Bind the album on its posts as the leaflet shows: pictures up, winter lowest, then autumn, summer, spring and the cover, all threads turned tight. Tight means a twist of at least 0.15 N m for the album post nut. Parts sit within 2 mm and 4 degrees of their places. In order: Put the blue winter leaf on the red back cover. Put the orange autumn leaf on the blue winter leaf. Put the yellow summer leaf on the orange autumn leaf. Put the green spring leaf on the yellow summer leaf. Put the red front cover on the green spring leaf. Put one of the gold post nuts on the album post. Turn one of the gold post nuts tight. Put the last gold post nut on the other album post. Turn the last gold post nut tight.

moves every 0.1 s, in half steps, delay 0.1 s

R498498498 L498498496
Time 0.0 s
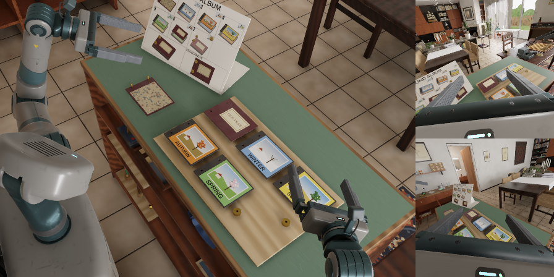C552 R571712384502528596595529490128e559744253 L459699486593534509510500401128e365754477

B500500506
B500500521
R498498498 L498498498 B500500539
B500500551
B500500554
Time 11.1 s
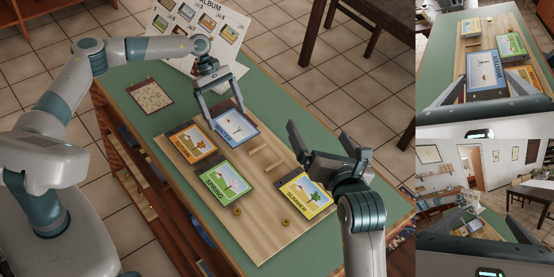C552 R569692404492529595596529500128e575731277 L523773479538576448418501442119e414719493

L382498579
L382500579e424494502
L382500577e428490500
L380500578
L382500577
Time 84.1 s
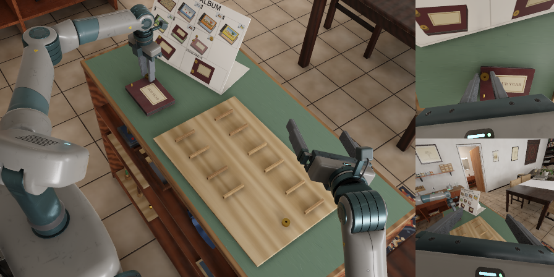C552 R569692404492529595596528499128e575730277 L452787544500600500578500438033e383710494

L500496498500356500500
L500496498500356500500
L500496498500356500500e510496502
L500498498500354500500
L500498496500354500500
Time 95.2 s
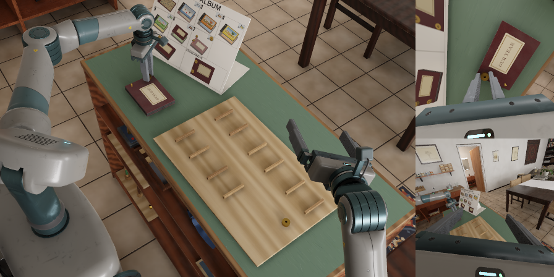C552 R569692403492529596596528500128e575730277 L452787544500600500455500411024e383710494

L498500498502644500500
L498500498502644500500
L498500498502646500500
L498500498500646502500
L498500498500646502500e510496502
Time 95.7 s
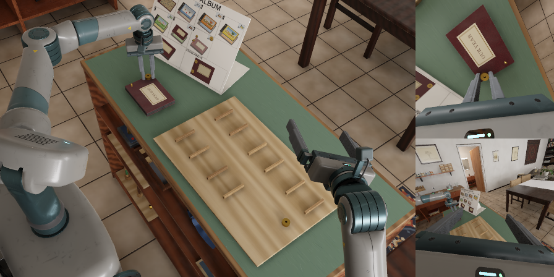C552 R569692403492529596596528500128e575730277 L452787544501600500400501493024e383711494

L498500498500646502500
L500500498500624500500
L500500498500580500500
L500500498500538500500
hold
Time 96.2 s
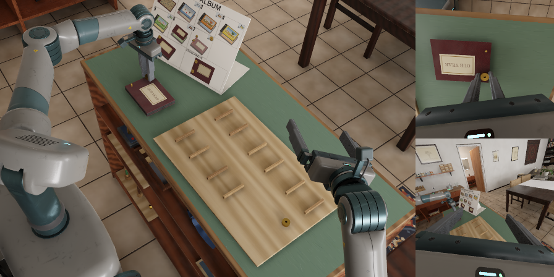C552 R569692403492529596596528500128e575730277 L452787544500600500429500571024e383710494

hold
hold
L500500498500498500509
hold
hold
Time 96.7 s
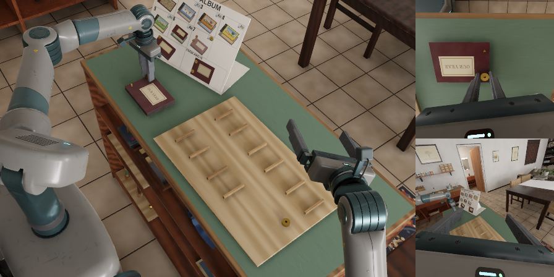C552 R569692404492529596596528500128e575730277 L452787544500600500431500573033e383711494

hold
L498494498502496500500
L498494498502460500500
L498496498500414500500
L500498498500378500500
L500498498500362500500
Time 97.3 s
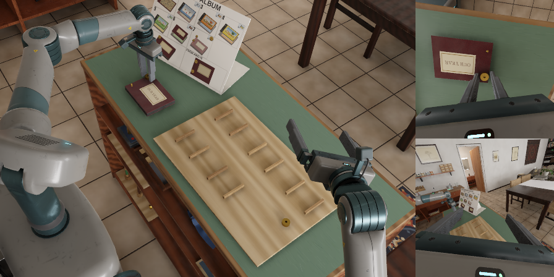C552 R569692404492529595596528500128e575730277 L452787544500600500419500558033e383711494

L500498496500358500500
L500496496500356500500e506498500
L498496496500356500500
L500496498500356500500
L500498498500356500500
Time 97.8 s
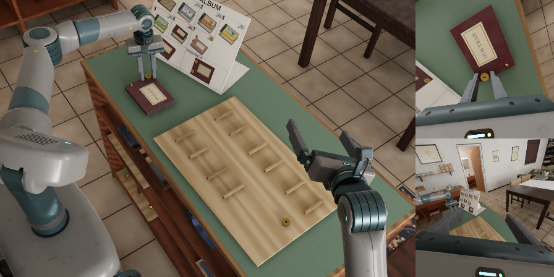C552 R569692404492529595596528500128e575730277 L452787544500600500407500462033e383711494

L500498498502356500500
L500496498502356500500e506496502
L498496498502356500500
L498496498500358498500
L498496498500358498500
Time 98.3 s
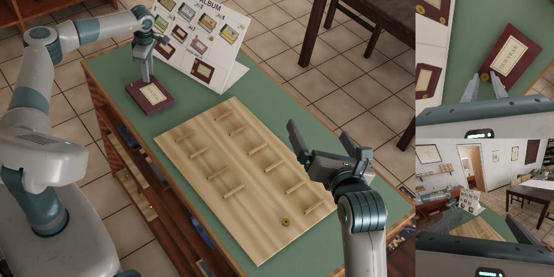C552 R569692404492529595596528499128e575730277 L452787544500600500485500401033e383710494

L500496498500356498500
L500496496500356500500
L500498496500356500500
L500498496500362500500e508496502
L500498498500398500500
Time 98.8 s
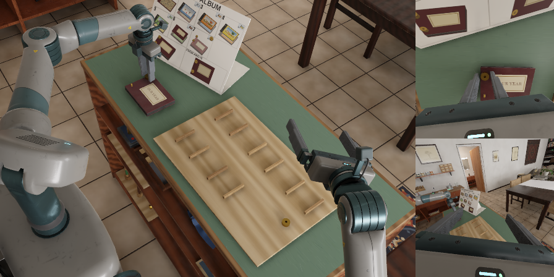C552 R569692404492529595596528499128e575730277 L452787544500600500577500436033e383711494

L500496498500442500500
hold
L500498498500494500479
hold
hold
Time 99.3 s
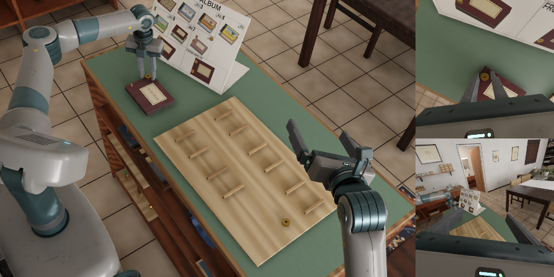C552 R569692404492529595596528500128e575730277 L452787544500600500597500477025e383710494

hold
L498498498500506500500
L498498498502540500500
L498500498502582500500
L498500498502616500500
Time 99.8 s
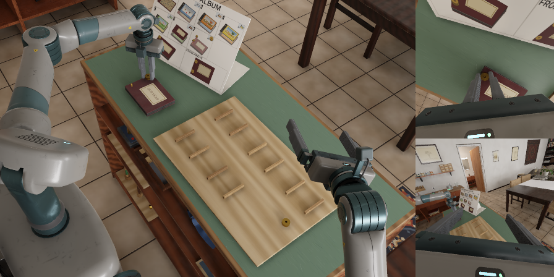C552 R569692404492529595596528499128e575730277 L452787544500600500594500466024e383710494

L498502498500630500500
L500504498500634500500
L500504498500634500500
L500506498500636500500
L498506498502636500500e506502502
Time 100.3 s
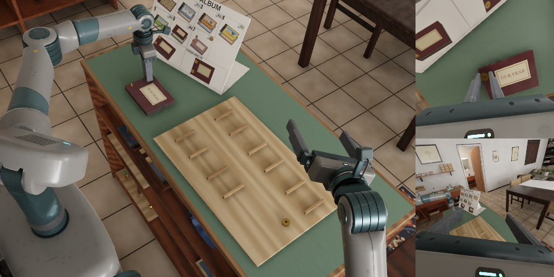C552 R569692403492529596596528500128e575730277 L452787544500600500530500405024e383711494

L498506498502636500500
L498506498502636500500
L498506498500636500500
L498506498500636502500
L498506498500636502500e510496502
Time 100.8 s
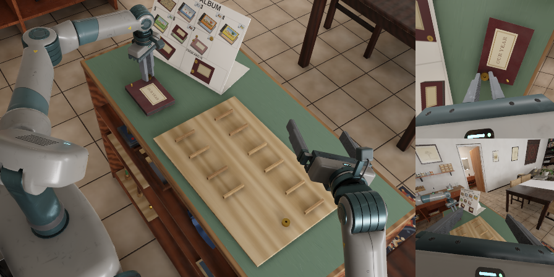C552 R569692403492529596596528500128e575730277 L452787544500600500438500422024e383711494

L498506498500636500500
L498506498500636500500
L498506498500630500500
L498506498500598500500
hold
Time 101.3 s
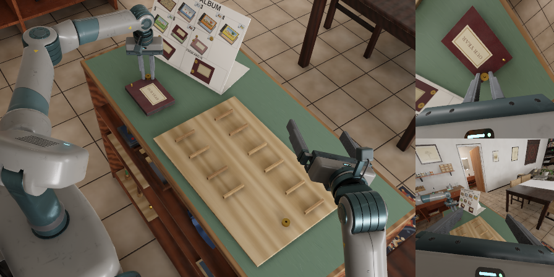C552 R569692403492529596596528500128e575731277 L452787544500600500400500505024e383710494

hold
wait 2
L500506496500502500500
L500504496
L500500496
L500498496500502500514
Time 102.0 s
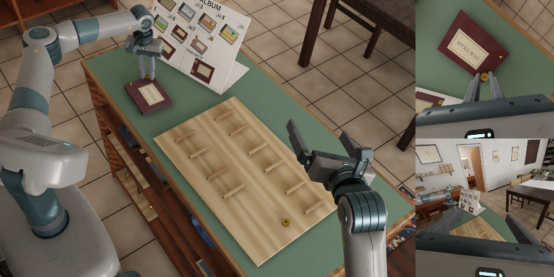C552 R569692403492529596596528500128e575731277 L452787544500600500402500521024e383711494

hold
hold
hold
L500488498
L500470496
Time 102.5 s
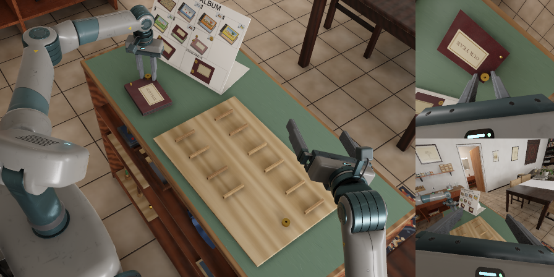C552 R569692404492529595596528500128e575731277 L452787544500600500402500521038e383711494

L511454482
L535444451
L558450420500494500500
L575466398500484500500
L583482388500470500500
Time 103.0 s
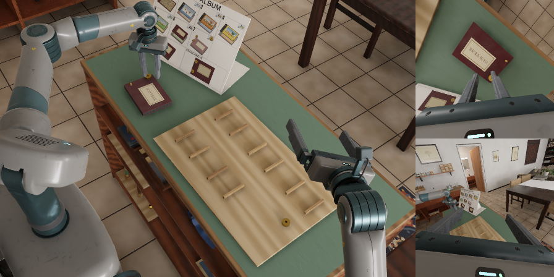C552 R569692404492529595596528500128e575730277 L458779536500600500402500520038e383708494

L585494383500460500500e548496507
L585498383498454500504e552498504
L585498383498452500500e562494506
L585498381498450500500
L585498381498450500500
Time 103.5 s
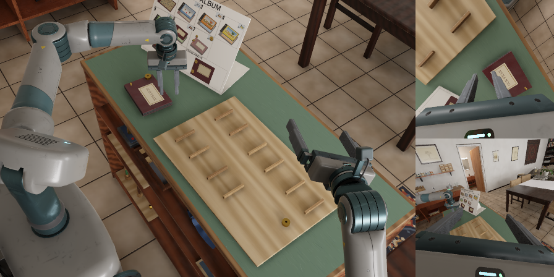C552 R569692404492529595596528500128e575730277 L475778513500600500400500491042e391707495

L587496383500450500500
L585498383500450498500
L585498383500450498500
L585498383498450498500
L587498383498450500500
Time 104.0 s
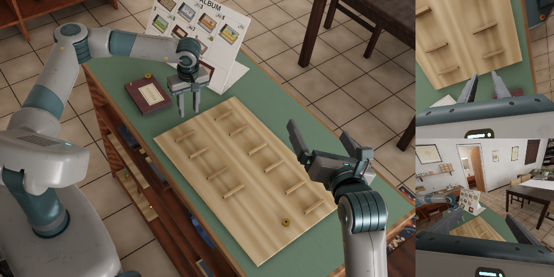C552 R569692403492529595596528500128e575730277 L493778489500600501410500456042e406707495

L587498383498450500500e607502481
L585498383500450500500e607500477
L585498383500450498500e609498471
L585500383500450498500
L585498383500450498500
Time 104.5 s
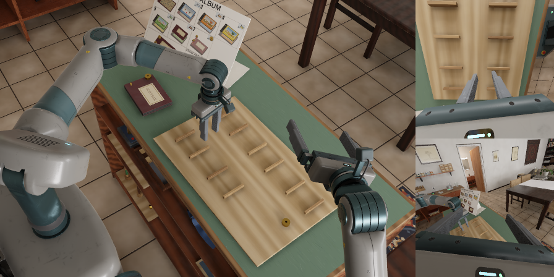C552 R569692403492529596596528499128e575731277 L511778465499600500431500427042e428708491

L585498383500450498500
L585498383500450498500
L585498383498450498500
L585498383498450500500
L583498384500450500500
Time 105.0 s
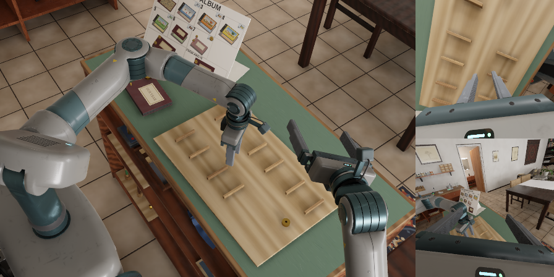C552 R569692403492529596596528499128e575730277 L530778441500600500462500408042e451708481

L583498386500450498500
L583498386500450498500
L583498386500450498500
L583498386500450498500
L583498386500450498500
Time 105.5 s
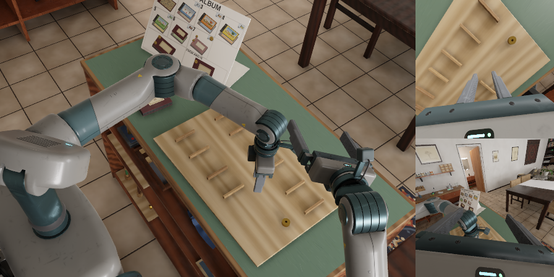C552 R569692403492529596596528499128e575730277 L547778417499600500497500400042e473709464

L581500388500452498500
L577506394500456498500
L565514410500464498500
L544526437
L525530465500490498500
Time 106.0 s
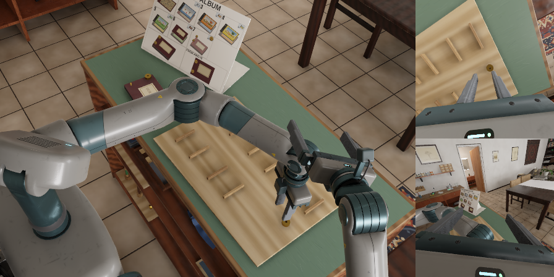C552 R569692403492528596596528500128e575730277 L564779395499600500529500404042e491710442

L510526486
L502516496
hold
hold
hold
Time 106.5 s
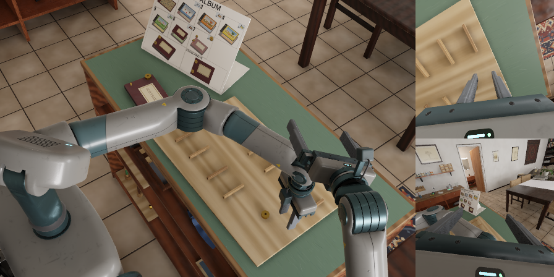C552 R569692403492528596596528500128e575730277 L566784392500600500531500405042e493713437

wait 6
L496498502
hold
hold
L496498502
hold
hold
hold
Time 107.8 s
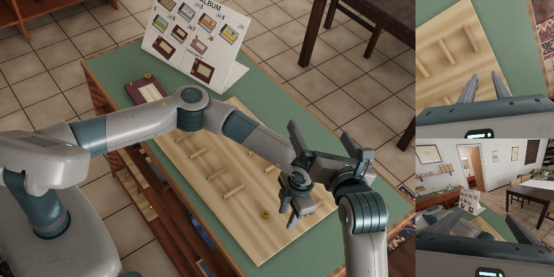C552 R569692403492528596596528500128e575730277 L566784393500600500531500405042e493713437

L484498504
L470498511
L447498524
L429496530
L427496532
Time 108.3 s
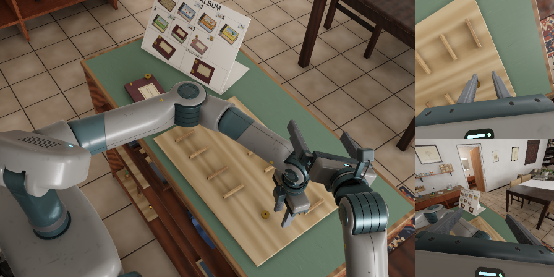C552 R569692403492528596596528500128e575730277 L561784395500600500531500405042e491713441

L439496526
L458498515
L476498509
hold
L492498502
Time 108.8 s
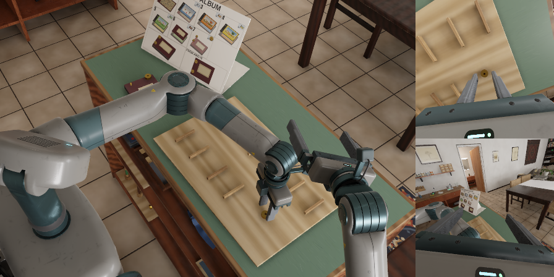C552 R569692403492528596596528500128e575730277 L551784399500600500531500405042e484713452

hold
L496498500
hold
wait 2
L500512500
L500526500
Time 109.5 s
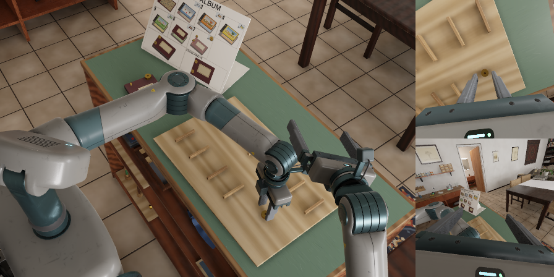C552 R569692403492528596596528500128e575730277 L551784399500600500531500405042e484713452

L500534500
L500530500
L498520500
L498512500
hold
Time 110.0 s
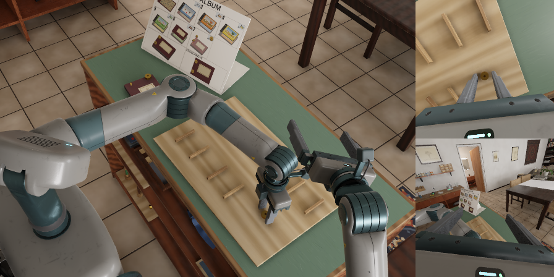C552 R569692403492528596596528500128e575730277 L551789399500600500531500405042e484716451

hold
hold
L498498500500500498475
hold
hold
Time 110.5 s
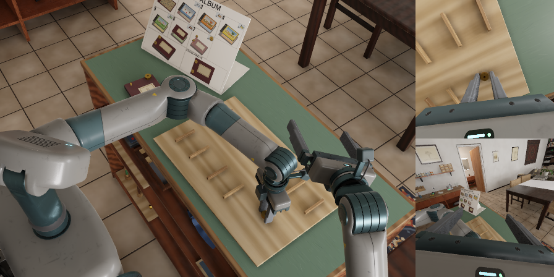C552 R569692403492528596596528500128e575730277 L552790399500600500531500405024e484717451

hold
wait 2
L496478500500500500490
L492456504500498500500
L479428523500490500500
L459418545500478500500
